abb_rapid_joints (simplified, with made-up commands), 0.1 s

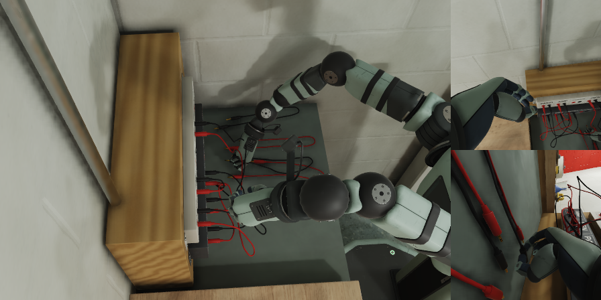R joints 101 40 3 71 -42 -16 -114, 576 -344 25, 54 -5 -84, 18 98 5, 2, tips 14 28 90, 17 48 92, 5 38 53, -9 36 47. L joints 154 -1 34 49 31 -62 29, 586 26 587, 4 -61 -79, -92 -33 21, 9, tips 13 -29 105, 18 -50 105, 3 -50 105, -10 -51 102. Torso joints 752. Base. Camera 639 380 1363, -2 -50 -87, -100 6 -1
T_ROB_R: MoveAbsJ [100.7,40.3,3.0,71.3,-42.4,-16.3,-113.6], v10, fine, tool0;
T_ROB_R: g_MoveTo 2.0;
T_ROB_R: Set_thumb [14.2,28.3,90.2];
T_ROB_R: Set_index [16.5,48.0,91.8];
T_ROB_R: Set_middle [5.3,37.7,52.9];
T_ROB_R: Set_ring [-8.6,35.5,47.4];
T_ROB_L: MoveAbsJ [153.7,-0.8,33.7,49.3,30.6,-62.3,28.6], v10, fine, tool0;
T_ROB_L: g_MoveTo 8.5;
T_ROB_L: Set_thumb [12.8,-28.8,104.5];
T_ROB_L: Set_index [17.7,-50.0,105.1];
T_ROB_L: Set_middle [3.5,-49.8,105.2];
T_ROB_L: Set_ring [-10.5,-50.6,102.3];
Set_torso [751.9];
Set_base [0.0,0.0,0.0];

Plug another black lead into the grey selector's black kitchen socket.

T_ROB_R: MoveAbsJ [111.4,41.1,-4.9,88.2,-38.8,-10.5,-116.8], v800, fine, tool0;
T_ROB_R: g_MoveTo 0.0;
T_ROB_R: Set_thumb [15.2,37.3,86.2];
T_ROB_R: Set_index [16.5,40.0,87.8];
T_ROB_R: Set_middle [5.3,37.7,52.8];
T_ROB_R: Set_ring [-8.6,36.3,46.6];
T_ROB_L: MoveAbsJ [153.6,-0.9,33.6,49.0,30.6,-62.4,28.6], v20, fine, tool0;
T_ROB_L: g_MoveTo 8.9;
T_ROB_L: Set_thumb [12.8,-28.4,104.6];
T_ROB_L: Set_index [17.6,-50.6,105.5];
T_ROB_L: Set_middle [3.5,-50.0,105.3];
T_ROB_L: Set_ring [-10.5,-51.2,102.3];
Set_base [-0.1,0.1,0.0];
